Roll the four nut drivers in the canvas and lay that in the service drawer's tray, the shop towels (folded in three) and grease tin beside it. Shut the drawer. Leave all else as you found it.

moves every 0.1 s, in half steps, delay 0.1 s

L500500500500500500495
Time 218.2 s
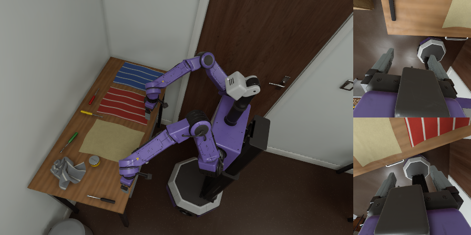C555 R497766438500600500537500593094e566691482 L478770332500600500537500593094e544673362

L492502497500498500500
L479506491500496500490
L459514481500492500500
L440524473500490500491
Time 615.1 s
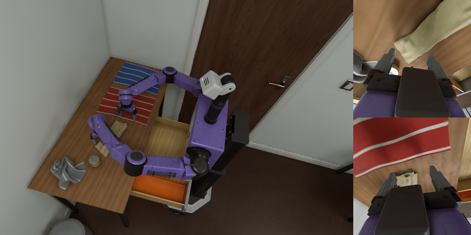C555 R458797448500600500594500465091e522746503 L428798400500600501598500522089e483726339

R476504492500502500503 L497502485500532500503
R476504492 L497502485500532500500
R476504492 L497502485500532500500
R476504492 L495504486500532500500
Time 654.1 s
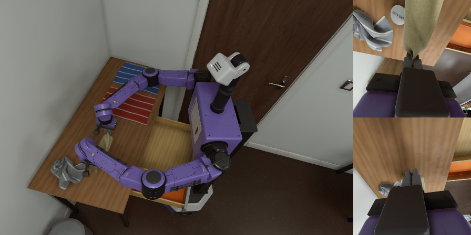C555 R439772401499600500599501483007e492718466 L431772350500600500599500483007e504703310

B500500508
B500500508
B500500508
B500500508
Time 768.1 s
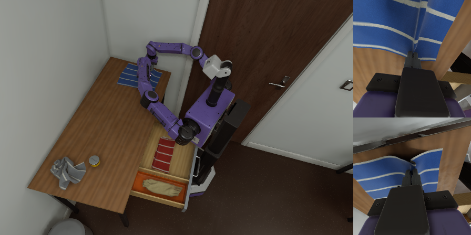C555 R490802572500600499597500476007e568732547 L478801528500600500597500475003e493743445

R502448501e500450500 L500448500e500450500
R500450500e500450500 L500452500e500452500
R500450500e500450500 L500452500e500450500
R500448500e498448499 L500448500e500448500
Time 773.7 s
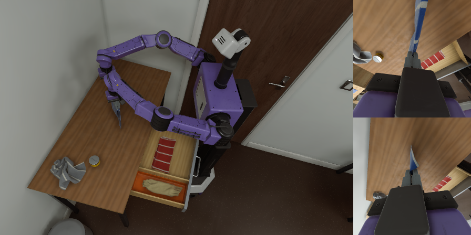C555 R429756478500600499591500541007e506685508 L447756437500600500592500540003e509696381

R505498497 L504498495
R511496493500502500500 L507498491500502500500
R516494490500504500500 L511496486500504500500
R524494483500506500500 L516496480500506500500
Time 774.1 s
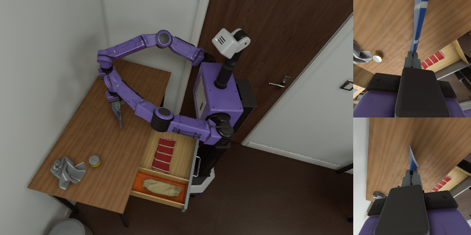C555 R430756477500600499592500540007e506684508 L448756436500600500592500539003e509695379

R527494478500506500500 L521494473500506500500
R535494474500508500500 L526494470498506499500
R542492469501508498500 L530492465500508497500
R550490465500510497500 L535492459500510497500
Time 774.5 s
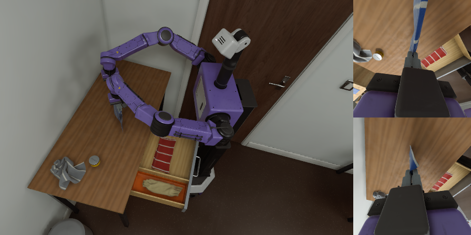C555 R435755473500600499593500536007e508681510 L451755431500600500593500536003e509693372

R555490462500512497500 L537492456500512497500
R558492462500512497500 L540492452500512497500e512492436
R559492460500512497500 L540492452500512497500
R560492458500514497500 L540494452500512497500
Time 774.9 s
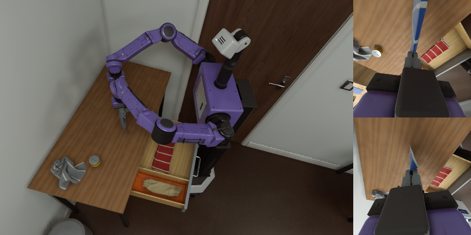C555 R445754467501600499596499529007e510676512 L458753423501600500596499529003e511690361

R562494460501514496500 L541496454498514496500
R565496459501514496500 L541498454498514496500
R565498459501514496500 L543498455499514494500
R568500459501516496500e513476493 L544500453499516494500
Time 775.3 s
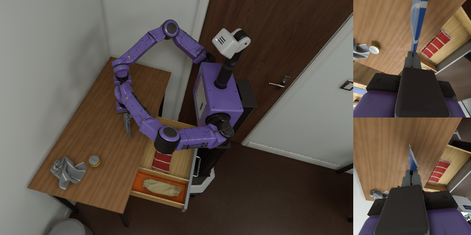C555 R456753459503600499598497521007e513671513 L465753415502600499598498521003e515688350

R570500456501516496500 L545500452499516494500
R573500456499518494500 L545500452499516494500e526504447
R574500454499518494500 L545498452499516494500e527506450
R576500455501518493500 L547500453501518493500e528508451
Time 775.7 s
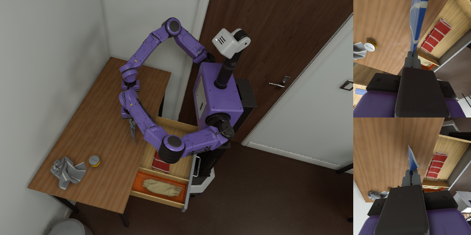C555 R469753451505600499599495511007e515667512 L474753406505600499599495511003e519688341

R576500458501518493500 L547500456499518492500e529506454
R575500457501516493500 L547500456499518492500
R572500460501516493500 L545500459499516492500
R570500463499516492500 L544500463501516493500
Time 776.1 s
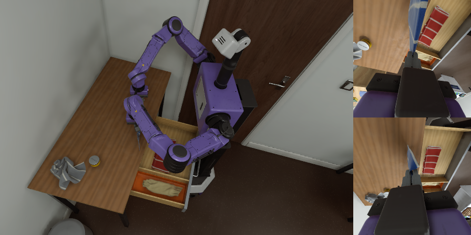C555 R482753443509600499600491500007e517664510 L482753398509600498600491500003e525689332

R567500466498514493500 L542502466499514494500
R566504468501514493500 L543504468499514494500
R566506468501514493500 L543506470499514492500
R563512468501514493500e503492480 L543510470501514493500
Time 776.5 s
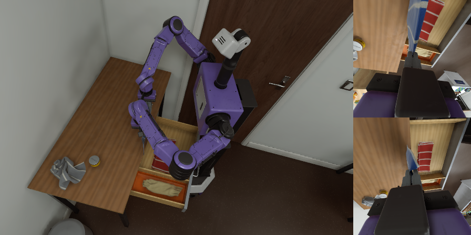C555 R494753437513599498599487490007e518663508 L490753392512599498599487491003e530690325

R562514470501512493500 L542514472501512493500
R558518472501512493500 L539518472501512493500
R551520477499510494500 L536520477501510493500
R542522482499508494500 L529522482499508494500e514522483
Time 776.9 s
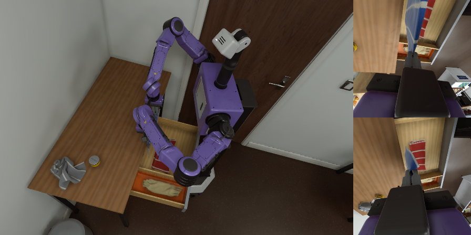C555 R505756431517599497597483483007e518662504 L497756387517599497597483483003e535691320

R531524489 L523524487e510520487
R522526492 L519526492500502497500
R515528494 L515528494
R514530495500500497500 L514530495500500497500
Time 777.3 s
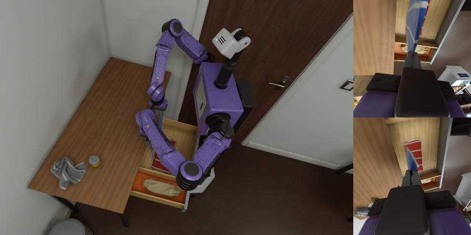C555 R511760429519598496596481480007e517663502 L502760384519598497596481480003e537695317

R511534496 L511532496
R510536497 L508536496498500499500
R508538496 L508538496
R508538499 L508540496
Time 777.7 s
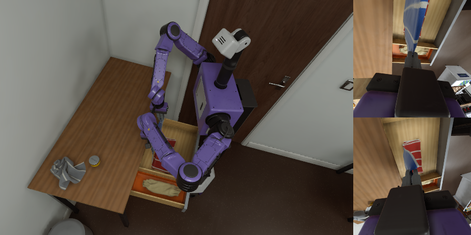C555 R513767428520598496596480480007e514666499 L503767384520598496596480480003e537697317

R507538498 L507538498
R506534499 L504534498
R503530500 L503530500
R502526501e494510488 L501524498e497518500
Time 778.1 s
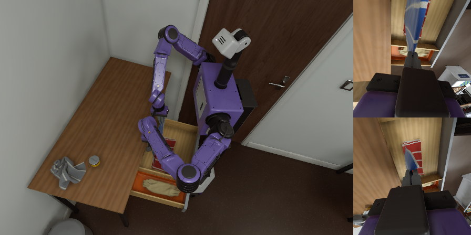C555 R514773428520598496596480480007e512669497 L505773383520598496596480480003e537700316

R500520500e497506490 L500520500
R500514500e498504493 L500514500
R500508500e498504496 L500510500
Re498502499
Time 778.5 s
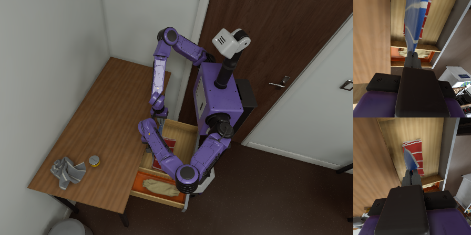C555 R514777427520598496596480480007e511671495 L505777383520598496596480480003e537703316

hold
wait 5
R502502501 L501502498
R502506501 L501506498
R502512501 L501512498500502497500
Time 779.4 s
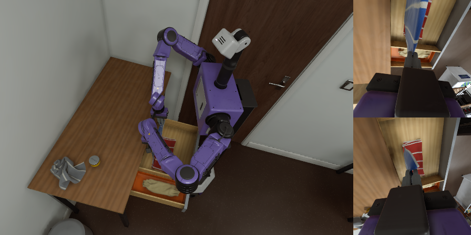C555 R514777428520598496596480480007e511671495 L505777383520598496596480480003e537703316

R502518501501500498500 L500518500
R502526501 L503524500
R502532501 L503530500
R507534501498500499500 L508534499
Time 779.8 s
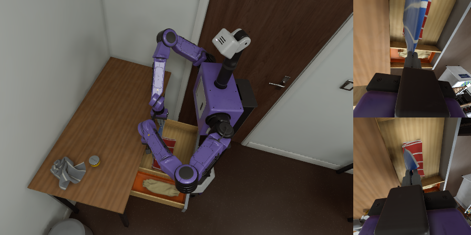C555 R514780428521598496596479480007e510673494 L505780383521598496596479480003e536704317

R516536500 L515536497498500499500
R527538495500500497500 L527538495500500497500
R535540494500500497500e495516473 L535538492500500497500
R542540492500500497500e496516469 L543540490500500497500
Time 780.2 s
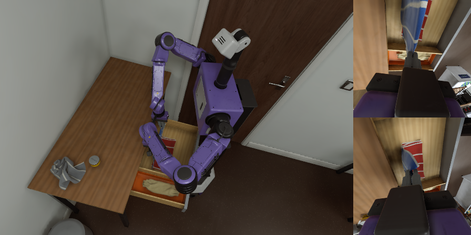C555 R516787427522598496596478480007e508677491 L507787383522597495595478480003e536706317

R547540491500500497500e496516469 L546538490500500497500
R549538490500500497500e496520469 L547538489500500497500
R547538491498500496500e497520468 L546540490500500497500
R543538493e500522464 L543540490
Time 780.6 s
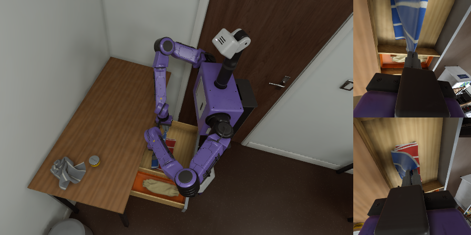C555 R524794426523597496595476480007e508680486 L515794381523597495595476480003e539710315

R541538494 L542540492500500497500
R541540494 L537538491
R541540494500500497500 L537538491498500499500
R539538492 L537538491e514524495
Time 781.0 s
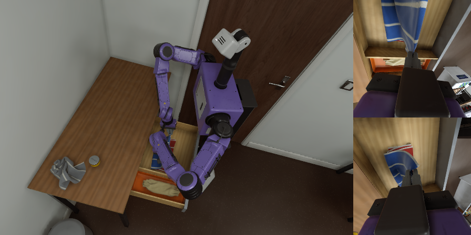C555 R532802424525597495595475480007e508683479 L523802379525597495595475480003e541713313

R535536494 L536536493498500499500
R532532495 L533532493
R528526497e502522478 L528526494
R520518498e499522489 L519518495
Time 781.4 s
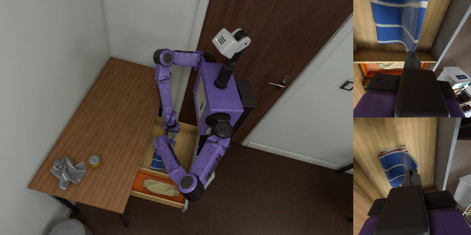C555 R538808423526596495594474480007e508688473 L529808378526596495594474480003e543717312

R511512499e496518499 L511512499
R506506499
hold
L501500498
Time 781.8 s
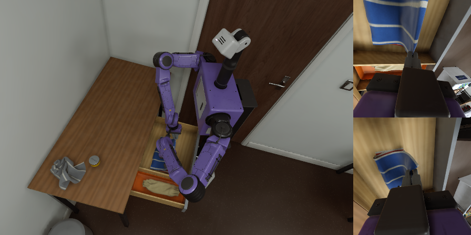C555 R541811422526596495594474480007e508691472 L532811378526597495594474480003e544718312

hold
hold
hold
hold
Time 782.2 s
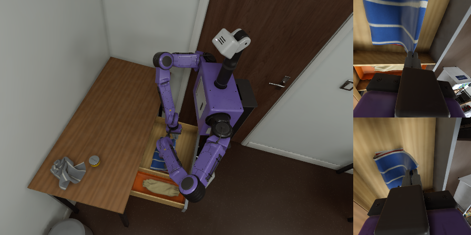C555 R541811422526597495594474480007e508691472 L532811377526597495595474480003e545718312

hold
hold
hold
hold
